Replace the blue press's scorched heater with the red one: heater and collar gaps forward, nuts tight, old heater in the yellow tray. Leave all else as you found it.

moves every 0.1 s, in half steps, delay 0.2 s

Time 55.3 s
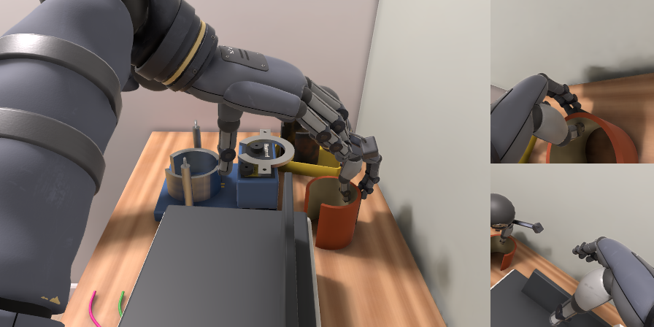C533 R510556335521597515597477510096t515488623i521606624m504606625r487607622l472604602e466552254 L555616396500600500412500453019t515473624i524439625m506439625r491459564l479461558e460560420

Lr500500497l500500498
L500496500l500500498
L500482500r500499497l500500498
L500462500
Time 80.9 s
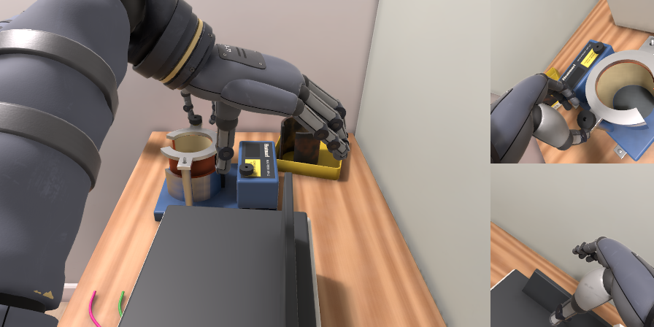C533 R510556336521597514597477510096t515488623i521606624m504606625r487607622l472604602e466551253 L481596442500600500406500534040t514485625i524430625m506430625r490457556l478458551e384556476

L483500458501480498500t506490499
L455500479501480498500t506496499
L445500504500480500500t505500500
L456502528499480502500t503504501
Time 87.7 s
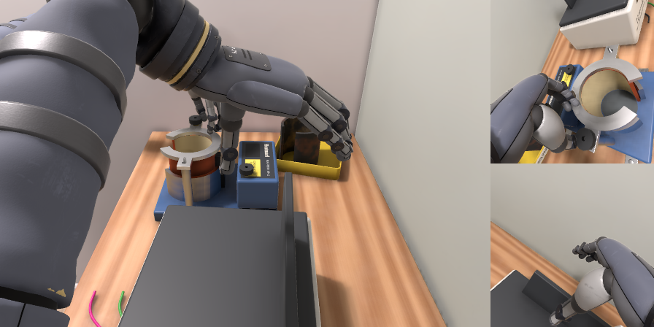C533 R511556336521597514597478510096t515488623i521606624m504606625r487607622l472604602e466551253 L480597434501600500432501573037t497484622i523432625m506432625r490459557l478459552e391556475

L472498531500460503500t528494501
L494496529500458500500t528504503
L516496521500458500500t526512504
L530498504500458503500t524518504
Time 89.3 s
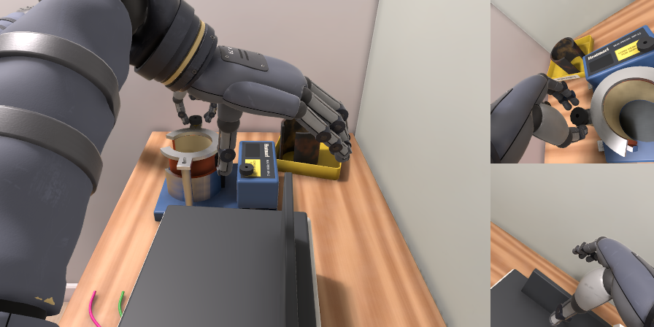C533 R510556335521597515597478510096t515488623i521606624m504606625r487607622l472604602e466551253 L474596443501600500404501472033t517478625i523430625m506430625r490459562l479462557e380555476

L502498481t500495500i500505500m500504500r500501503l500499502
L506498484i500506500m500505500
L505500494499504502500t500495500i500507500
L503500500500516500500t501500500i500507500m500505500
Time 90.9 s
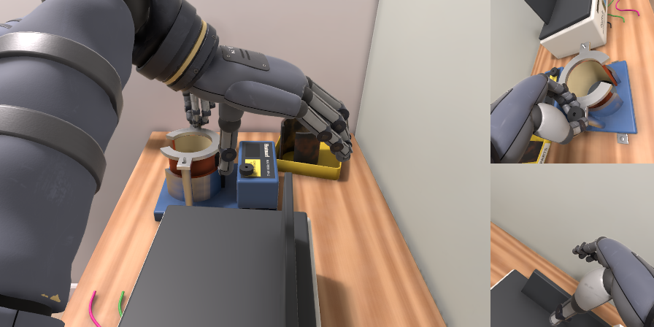C533 R510556335521597515597477510096t515488623i521606624m504606625r487607622l472604602e466551253 L474596440500600500468500595017t525470624i523436625m505439624r490460559l479460553e392555475

Lt484484494i499512496m501504498r500499498l500499498
Lt484485495m501504499
Li499511497m501503499r500499499l500499499
Lt488488496i500510497
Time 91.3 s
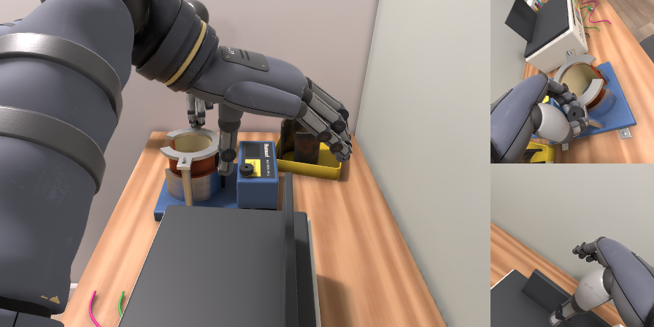C533 R510556335521597515597478510096t515488623i521606624m504606625r487607622l472604602e466551253 L474596440500600499480501598017t525470624i523436626m506439624r490459557l478459551e396556475

Lt494495499i500504499m500501499
L500498500t500501500i500499500m500500499
L499496502t499502500i499498500m500498500
L499494502t499500500i499500500m500501500
L498490499500496500500t498501500i499500500m500499500r500501500
L498482499500486500500t499504500i500496500m500496500
L500474497500482500500t494510500i500490499m500489500r500500503l500500503
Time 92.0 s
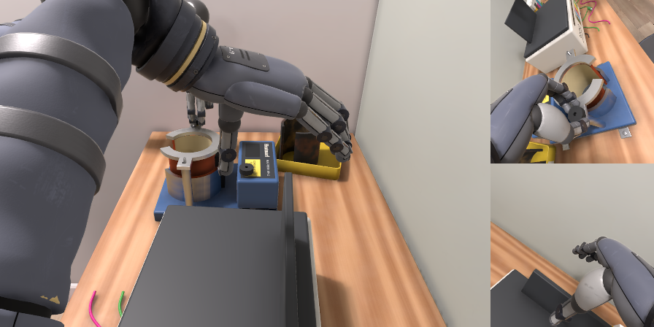C533 R510556335521597515597478510096t515488623i521606624m504606625r487607622l472604602e466551253 L474596441500600500481500598022t526471624i523433626m506436625r490458556l478458551e396556474

L502472494500480500500t492510500i501492499m500489500r500501504l500501503
L515476481500472500500t492506500m501493500r500501507l501502506
L530482463500462500500l500501504
L545488442500448500500t497499500r500500504l500500503
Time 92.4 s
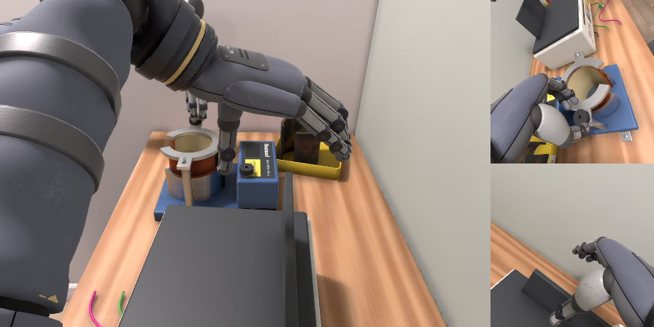C533 R510556335521597515597477510096t515488623i521606624m504606625r487607622l472604602e466551253 L474591440500600500470500595038t521479624i523426625m506428625r490459559l478459553e394555475

Re499500502 L558492426500436500500i500501500l500500502e528490494
L563496420500430500500r500500502l501501503e542486490
L564500418501428498500
L564510418501428498500
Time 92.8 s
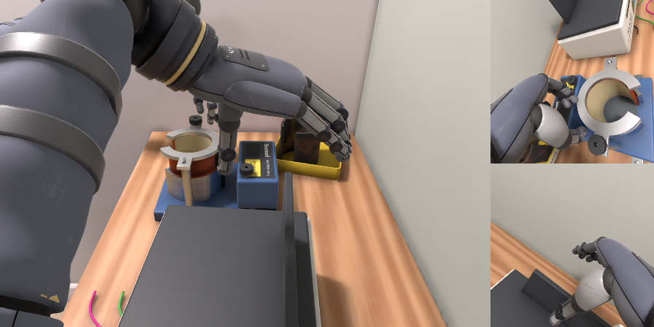C533 R510556335521597514597478510096t515488623i521606624m504606625r487607622l472604602e466551253 L483589429499600500438500578041t516481624i524425625m507425625r491460564l478460557e397554474

L563518420498430499500
L552530434498436499500
L538540451501446498500
L521540471501460498500
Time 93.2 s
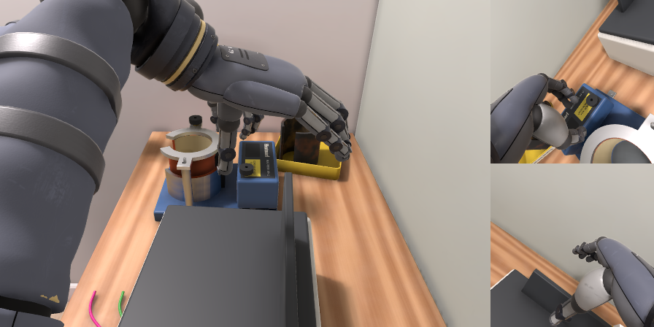C533 R510556335521597515597477510096t515488623i521606624m504606625r487607622l472604602e466551254 L498591410499600499405500532040t515480624i524426625m507425625r491460566l479461560e416551468

L510532488501472498500
L503518497498486499500e511500493
Le501496498
L500500500500498500500
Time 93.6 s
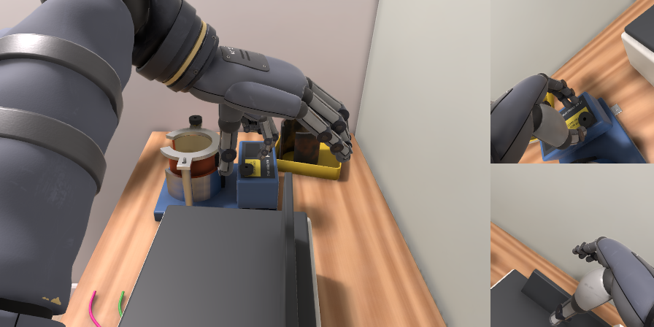C533 R510556335521597515597478510096t515488623i521606624m504606625r487607622l472604602e466551254 L503598405500600500400500505040t515480624i524426625m507425625r491460566l479461560e422552465

hold
L500500500
Lt500499500i500501500m500501500
L497508500t500496499
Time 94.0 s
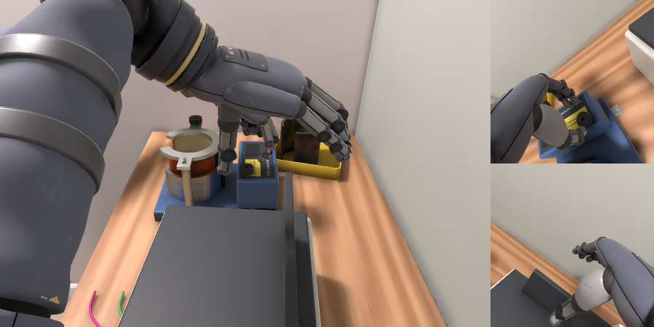C533 R510556335521597515597478510096t515488623i521606624m504606625r487607622l472604602e466551254 L503599405500600500400500504040t515480624i524426625m507425625r491460566l479461560e422552465

L497516500t500499500
L497524500t500496500i500501500
L500526500t499501501m500501501
L500524500t500499500
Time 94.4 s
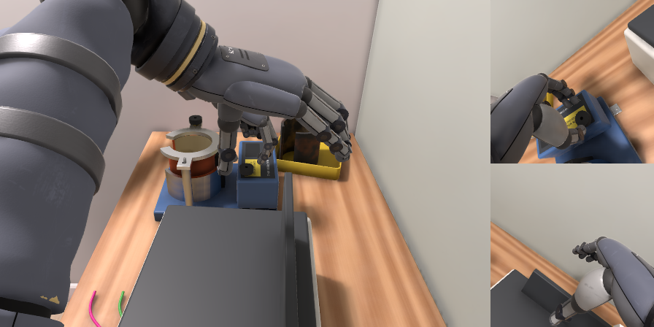C533 R510556335521597515597477510096t515488623i521606624m504606625r487607622l472604602e466551254 L502600405500600500400500504037t516478624i524427625m507426625r491460566l479461560e422552465

L500518500t500494499i500503500m500504500r500499499l500500498
L500510500t500495500i500504501m500505500r500499500l500500499
L500504500i500504500m500505500l500500501
L500502500t500498500i500504500m500505500l500500501
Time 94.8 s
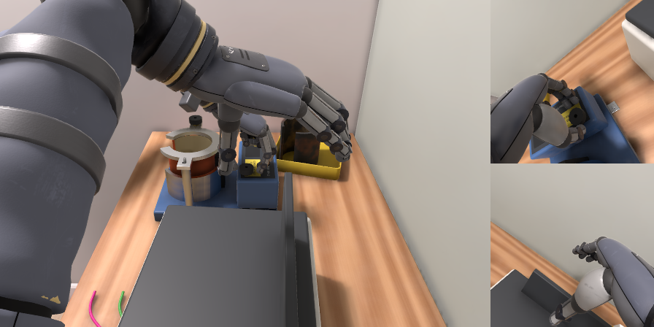C533 R510556335521597515597478510096t515488623i521606624m504606625r487607622l472604602e466551254 L502605405500600500400500504034t515477624i524428625m507428625r491460566l479461559e422554465

L500502500t500497500i500506500m500505500
Lt500496500m500505500
Lt500501500i500502500m499500500
Lt500494499i499502499m500502499
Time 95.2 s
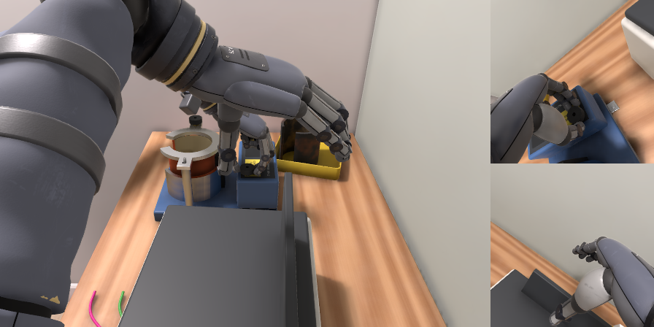C533 R510556335521597515597478510096t515488623i521606624m504606625r487607622l472604602e466551254 L502606405500600500400500504025t515473624i524433625m507434625r491459566l479461560e422554465

Lt501487496i499504498m500505497r499500497l500500497
Lt501484495i499506498m500507497l501500497
L498490499t501486496
L498476499t501486496i499508498m499508497r500500497l501499497
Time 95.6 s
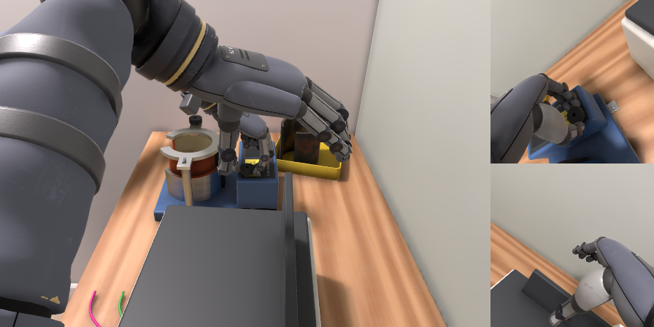C533 R510556335521597515597478510096t515488623i521606624m504606625r487607622l472604602e466551254 L502606405500600500400500504022t515472624i524434625m506435625r490459564l479461558e422554465

L496454499
L490436500r500500497
L471432494t501485496i499508498r500499497l500500498
L448440491l500500498e477476509
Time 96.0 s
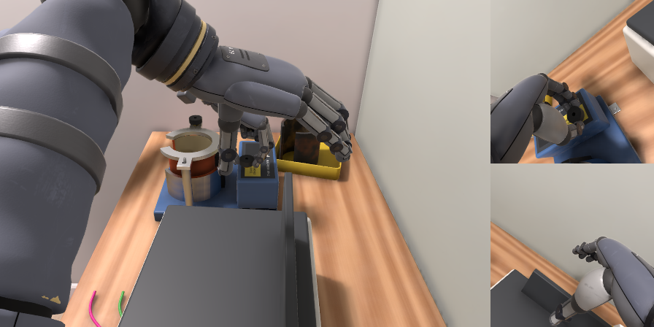C533 R510556335521597515597478510096t515488623i521606624m504606625r487607622l472604602e466551254 L502600405500600500400500504021t515471624i524435625m506435625r490459561l479460555e422553466

L423460486r500499497l500500498e463482516
L407480483t502484496i499509498l500499498e455490520
L405498484
L413506486r500499499
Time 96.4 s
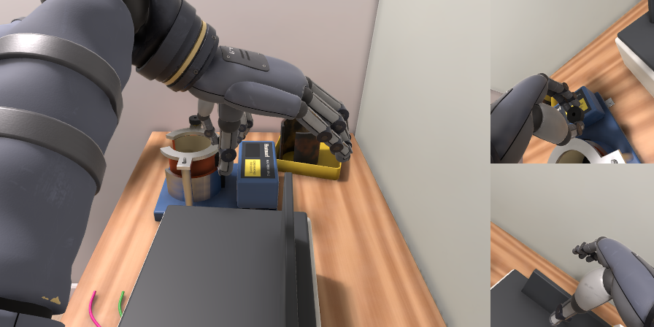C533 R510556335521597515597478510096t515488623i521606624m504606625r487607622l472604602e466551254 L489589403501600500400501504021t515471624i524435625m506435625r490459558l479460553e417549468

L439514489
L467518493
L487516497
hold
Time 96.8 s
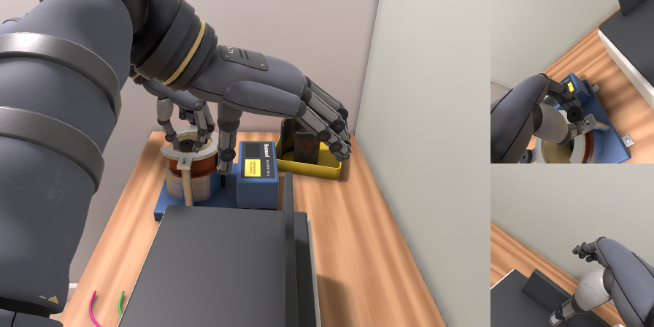C533 R510556335521597515597478510096t515488623i521606624m504606625r487607622l472604602e466551254 L474590400501600500400501504021t515471624i524435626m506435625r490458557l478459551e408549471

hold
hold
L500502500
L499504502
L499508502
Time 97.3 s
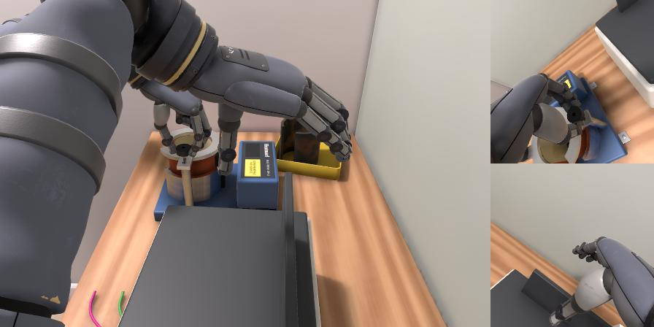C533 R510556335521597515597477510096t515488623i521606624m504606625r487607622l472604602e466551254 L473592400500600500400500504021t515471624i524435626m506435625r490458557l478459551e408550471

L500510500
L500512500
L498512499
L500510500t501487496i498508497m501506498r500499499l500499499
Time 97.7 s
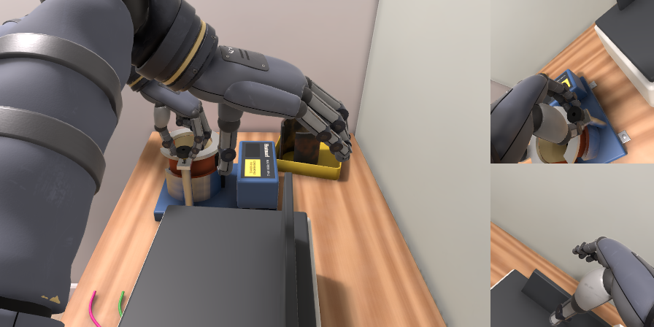C533 R510556335521597515597477510096t515488623i521606624m504606625r487607622l472604602e466551254 L473593400500600500400500504021t515471624i524435626m506435625r490458557l478459551e407551472

L500504500t501489497i498506498m501505499
Li498507498
Li499506498
L500500500500504500500t501487496i499508498m499507498
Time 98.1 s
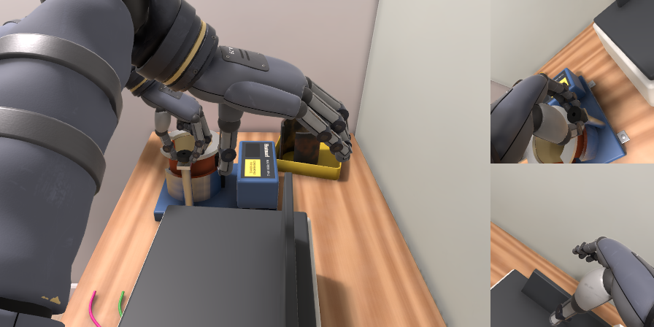C533 R510556335521597515597478510096t515488623i521606624m504606625r487607622l472604602e466551254 L473595400500600500400500504022t516471624i524434625m507435625r490457556l478458551e407551472

L501500498500516500500t501483495i499510497m499508497
L501500498500534500500t501482494m500509497
L501500498500558500500t501480494i498511497m500509497
L501500498500580500500t501479493
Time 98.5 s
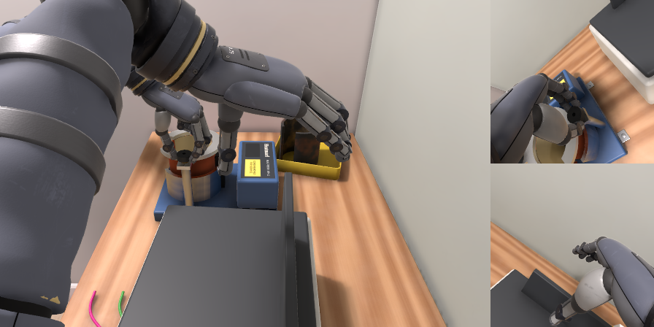C533 R510556335521597515597478510096t515488623i521606624m504606625r487607622l472604602e466551254 L473595400500600500401500516021t516471624i524435625m506436625r490457556l478458551e405552472

L500500500500588500500
L500500500498588499500t502477492i498512496m500510496
L501500498500590500500t502475491i498513496m500511496
L501500498500594500500e537496489
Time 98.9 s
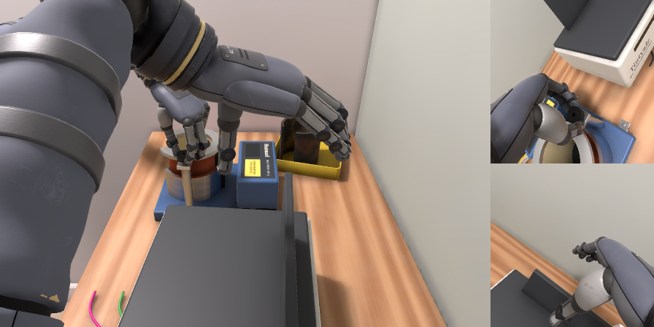C533 R510556335521597515597477510096t515488623i521606624m504606625r487607622l472604602e466551254 L473595400500600500423500563021t515471624i523435625m506436625r490457556l478458551e400553474

L501498498500598500500t502476491
L500498500501604498500t501476492i499512496m500510496
L500496497500606500500t501478492
L500494497500586500500t500479493m500509497e569496469
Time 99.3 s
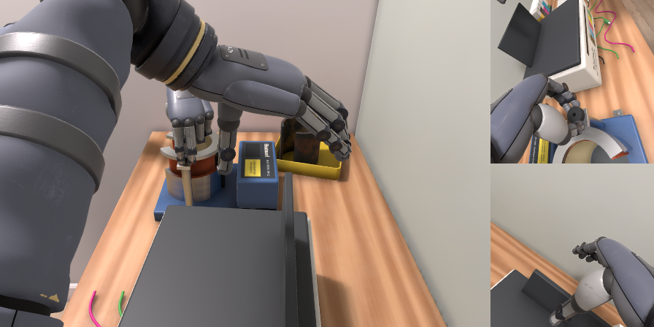C533 R510556335521597515597477510096t515488623i521606624m504606625r487607622l472604602e466551254 L473595400500600500480500598020t516471624i523435625m506436625r490457556l478458551e407553472

L500492497500556500500i498511497
L498492499501528498500t500480493i498510497m500508497
L498492499t500480494
Lt499482494i498510497m500508497
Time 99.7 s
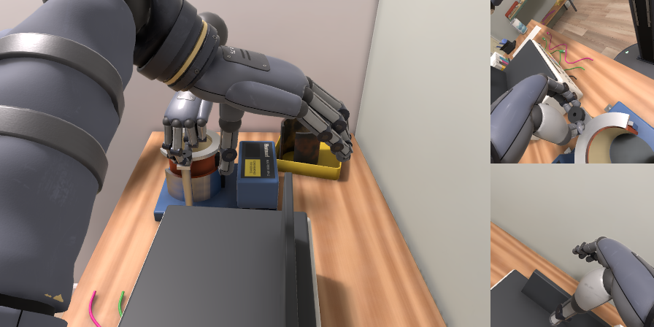C533 R510556335521597514597478510096t515488623i521606624m504606625r487607622l472604602e466551254 L473595400500600499534501594021t516471624i524435625m506436626r490457556l478458551e421554466

hold
Lt499486496i498508498m500506498
L498496499500502500500t500495499i499503499m500502499
L498500499t500501500i500499500m500499500
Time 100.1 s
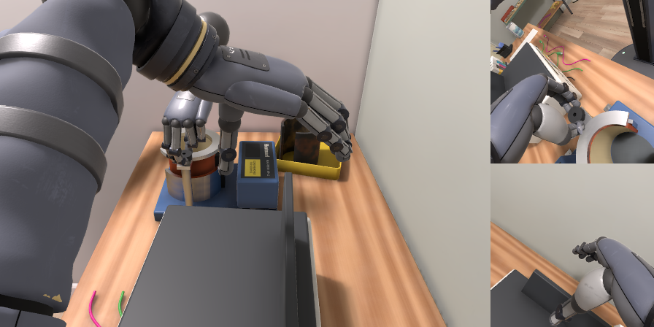C533 R510556335521597514597478510096t515488623i521606624m504606625r487607622l472604602e466551254 L473595400500600500535500594021t516471624i524435625m506436626r490457556l478458551e421554466

L498502499502502501500t500502500i500498500m500498500
L498502496t500499500i501500500m500500499
L502502491t500500499i500499500m500499500
L507500485t500503500i500496500m500494500r500501501l500500501
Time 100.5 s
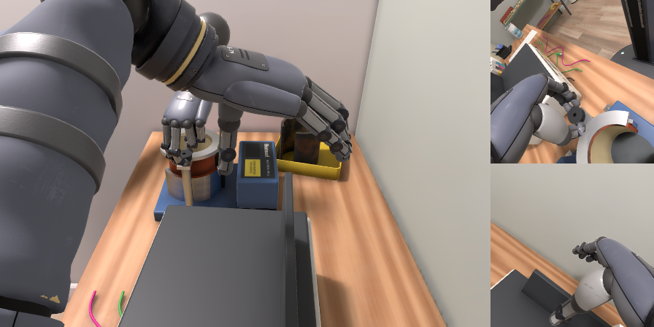C533 R510556335521597515597477510096t515488623i521606624m504606625r487607622l472604602e466551254 L473595400500600500536500593025t516474625i524434626m506434626r490457556l478458551e421554466

L511500468500492500500t498503499m500494500r500502504l500502504
L512502450500484500500l500501503
L492502447500482500500t497497499r500502506l500501504
L467500458500480500500t499492499r500500504
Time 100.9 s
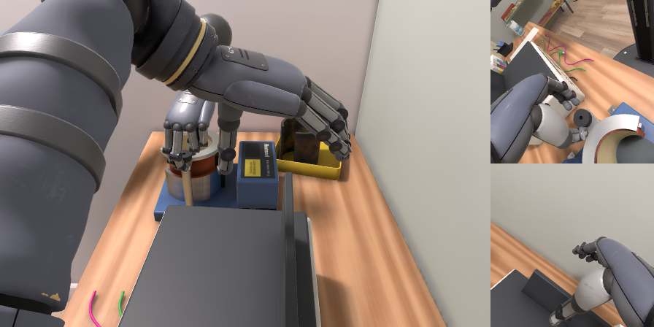C533 R510556336521597514597478510096t515488623i521606624m504606625r487607622l472604602e466551254 L475595394500600500531500595040t515484625i524430626m506429626r490459559l478459553e425554464

L456500490498480499500t502492500m500501500r500500503l501502504e462496521
L461500525500480500500t505494500r500500502e445496530
L485502553500478500500t506498501r500500502l501501503e443502528
L513504560499478502500t505504501r500500502e459502518
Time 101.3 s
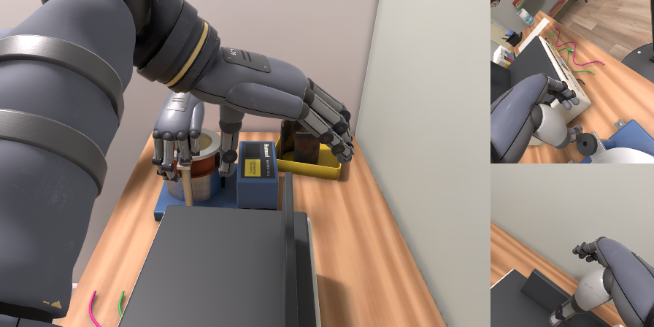C533 R510556335521597515597477510096t515488623i521606624m504606625r487607622l472604602e466551253 L469595390501600500518500598027t512471623i524430626m506430626r490459563l478461557e419553467

L539504540499478502500t502509502r500500502
L554504510500478500500t496512502l500500501
L547504474501480498500t492509501
L528504448500480500500t491502500
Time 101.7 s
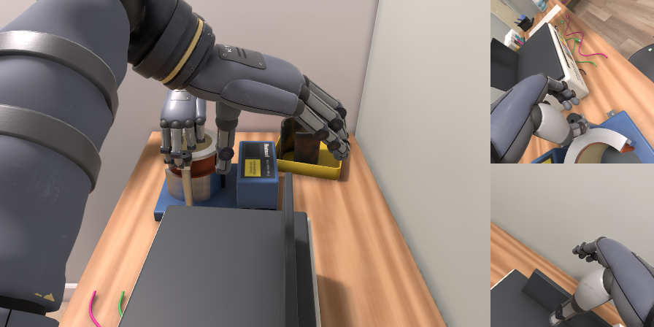C533 R510556336521597514597477510096t515488623i521606624m504606625r487607622l472604602e466551254 L474595398500600500502500600034t522478625i524430626m506430626r490459566l479461559e415553469

L496502445500480500500t494497500
L469500459500480500500t498493500
L457500496500480500500t503492500
L459502531500478500500t507495500
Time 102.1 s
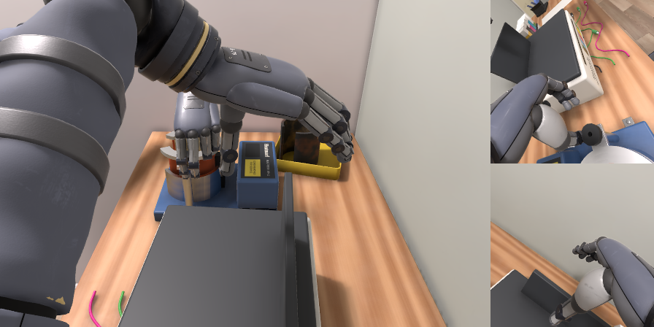C533 R511556335521597515597478510096t515488623i521606624m504606625r487607622l472604602e466551254 L476595390500600500490500599039t508483624i524430626m506430626r490459566l478461560e419553467

L481504554500478500500t507501501
L509506562500478500500t506509502
L535506542500478500500t500514502
L554504510500478500500t494513502
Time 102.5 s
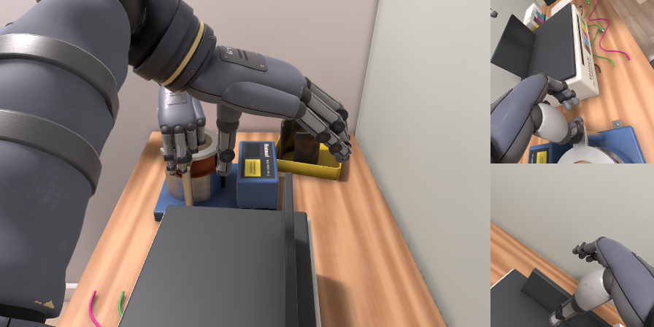C533 R510556335521597515597477510096t515488623i521606624m504606625r487607622l472604602e466551253 L471595396500600500473500596023t522468623i524430626m506430626r490459566l478461560e408553472

L550504474500480500500t492507500e538486485
L532502449500480500500t492501500e538484485
L499500448500480500500t496494499e519490492
L470500465500480500500t501491499
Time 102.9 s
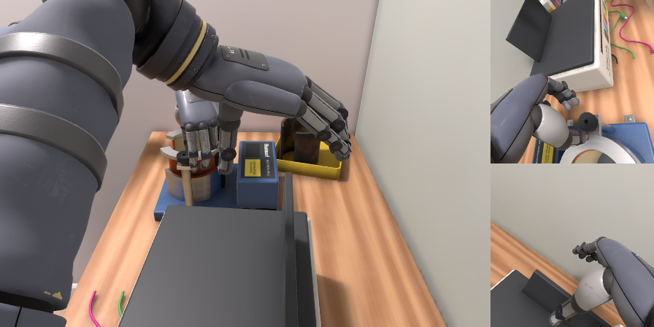C533 R510556336521597514597478510096t515488623i521606624m504606625r487607622l472604602e466551254 L480596394500600500459500591043t511488625i524430626m506430626r490459566l478461560e413552469

L453502500500478500500t507491500
L452504533500478500500t509498501
L476504555500478500500t508505502
L505506561500478500500t504511502
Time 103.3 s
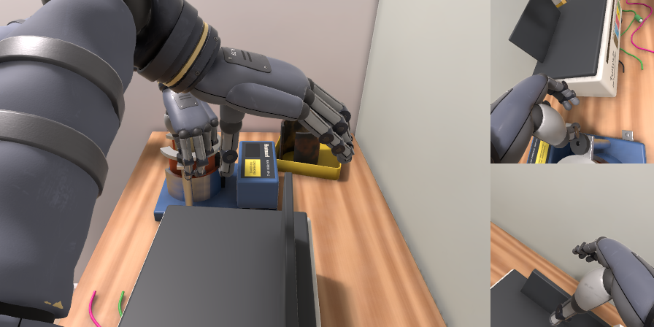C533 R510556335521597515597478510096t515488623i521606624m504606625r487607622l472604602e466551254 L474595390501600500448500585024t511468622i524430626m506430626r490459566l478461560e411551470

L535506539499478502500t498512502
L556504507502480501500t494509501
L553502474502480501500t493503500
L534502453500480500500t494496500
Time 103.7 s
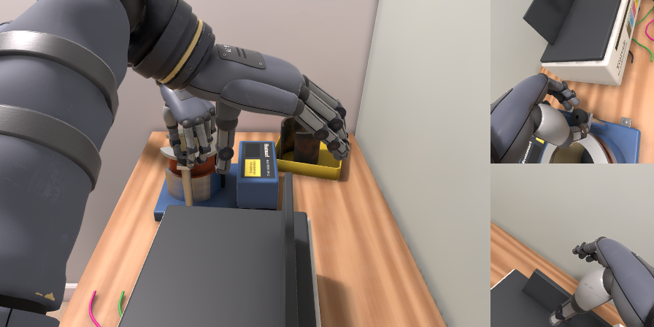C533 R510556336521597514597477510096t515488623i521606624m504606625r487607622l472604602e466551254 L476596399500600499435501576037t521481625i524430626m506430626r490459566l478461560e403553473

L498502455498480499500t499490500
L466502469500480500500t504490500
L449502497500478500500t509493500
L448502522500478500500t510501501
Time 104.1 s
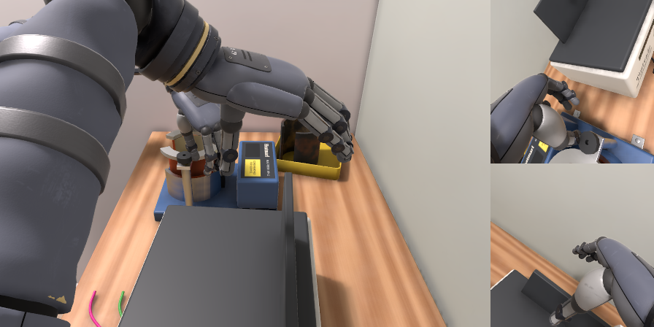C533 R511556335521597514597478510096t515488623i521606624m504606625r487607622l472604602e466551254 L481596392500600500426500567033t506478624i524430626m506430626r490459566l478461560e412551470

L469504544500480500500t506507501
L492504553500482500500t501509501
L518504544502482501500t498507501
L541502526502480501500t495505501e514492496
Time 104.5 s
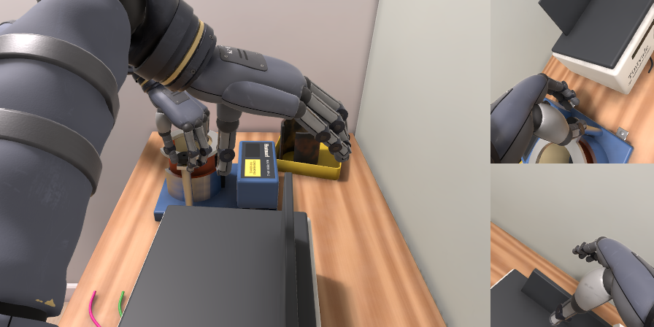C533 R510556335521597515597477510096t515488623i521606624m504606625r487607622l472604602e466551254 L473596398501600500416501554030t521475624i524430626m506430626r490459566l478461560e402553473

L550500499500480500500t496502500e537486489
L549500481500482500500t495497500
L535500467501482498500t496489499
L517500460500482497500t499480499
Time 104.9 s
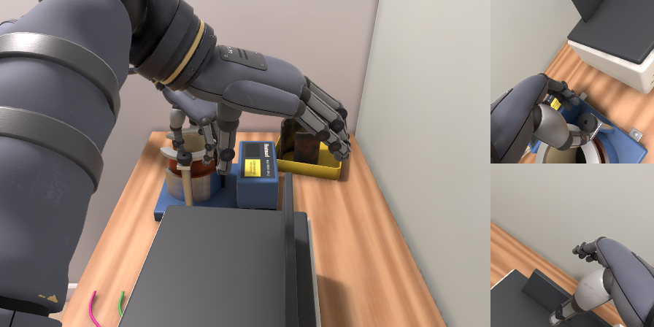C533 R510556335521597515597477510096t515488623i521606624m504606625r487607622l472604602e466551254 L480596400500600500410500543047t516491625i524430626m506430626r490459566l478461560e405551472

L492500462498482499500t505471499
R504502493 L473500470498480499500t512465499
L460500485498480499500t520462499
L456498503498482499500t525464498
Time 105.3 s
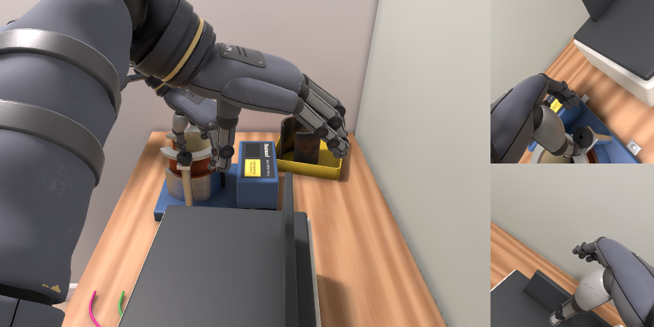C533 R510556336521597514597477511096t515488623i521606624m504606625r487607622l472604602e466552254 L480596396500600500405500531052t496497622i524430626m506430626r490459566l478461560e412550470

L469498516500482500500t530470497
L488498524500480500500t530478496
R499500494 L516498521499480502500t526485496
L540498512500480500500t523490496
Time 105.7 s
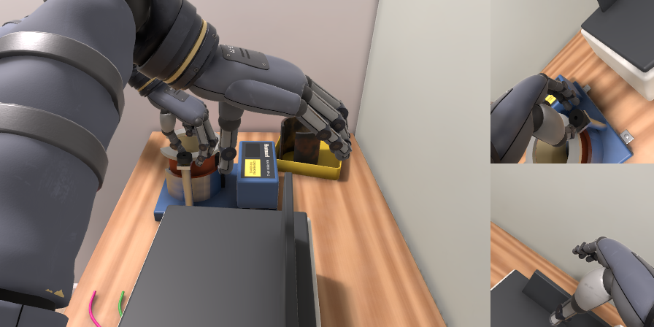C533 R510556336521597514597478510096t515488623i521606624m504606625r487607622l472604602e466552253 L474597402501600500401501517022t508466622i524430626m506430626r490459566l478461560e404552473

L548496492500480500500t519491496
L546498476500482500500t516487495
L534500471498488499500
Lt517478495
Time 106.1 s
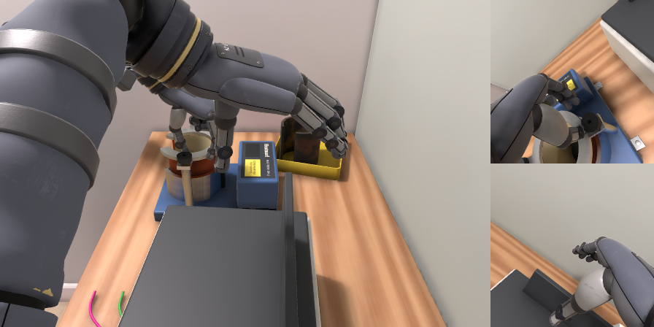C533 R509556336521597514597477510096t515488623i521606624m504606625r487607622l472604602e466552254 L481596404499600500400499504037t515481624i524430626m506430626r490459566l478461560e410551471

L512498479500496497500t519475494
Lt520474494
Lt521472494
L509500479t522471493
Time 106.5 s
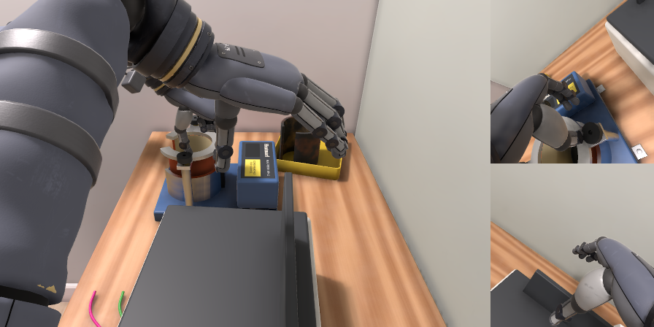C533 R509556336521597514597477510096t515488623i521606624m504606625r487607622l472604602e466552254 L482596403500600500400500502039t511483624i524430626m506430626r490459566l478461560e412550470

L511500465t522470493
L508500447t523469492e542484480
L486500445
L456502469t502501500
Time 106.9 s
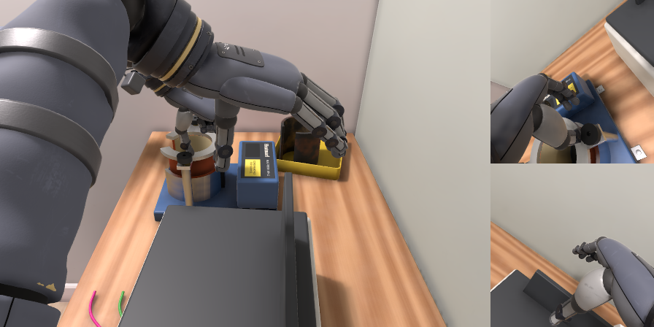C533 R510556336521597514597477510096t515488623i521606624m504606625r487607622l472604602e466551254 L483596399501600499400501503018t524463621i524430626m506430626r490459566l478461560e415549468

L444500508500498500500t488518506
R493494512 L451498537t485521507
L472500534t488515504
Lt491504501i500504500m500504500
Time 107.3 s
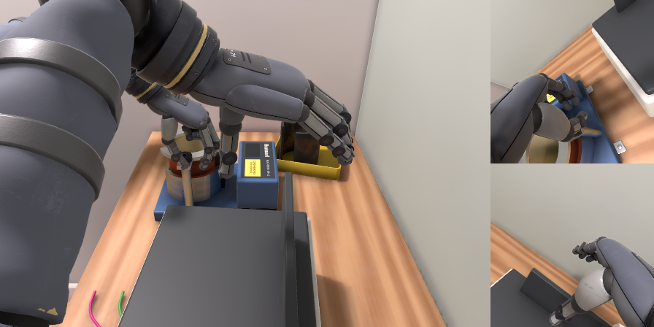C533 R510556335521597515597477510096t515488623i521606624m504606625r487607622l472604602e466551253 L474596398501600500400501501025t524469623i524430626m506430626r490459566l478461560e411550470

L503500497i500506500m500505500
R501502496 L504500495502504501500i500506500m500506500
R498500499 L503498500500516500500i500506500m500501500
L500500500500532500500t500497499i499502499m500502499
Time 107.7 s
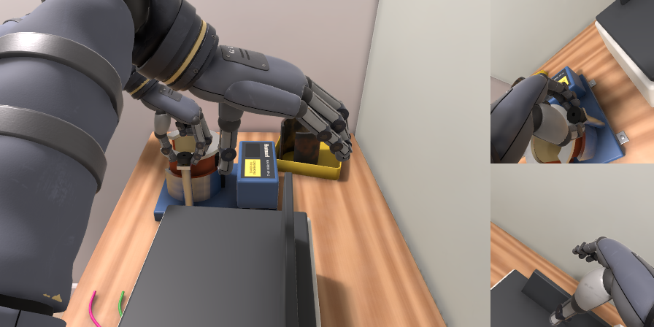C533 R510556335521597515597478510096t515488623i521606624m504606625r487607622l472604602e466551254 L473596400500600500400500501025t515474624i524434626m506433626r490459566l478461560e408550471

L500500500500556500500t501487497i499506498m500506497r500500498l500500498
L500500500500578500500t501481494i498508497m500509496r500500497l501500497
L500498500498586499500t501480494i499510497m500509496
L500498500498588499500t498478493i498511497m500509497r500500497l501499497
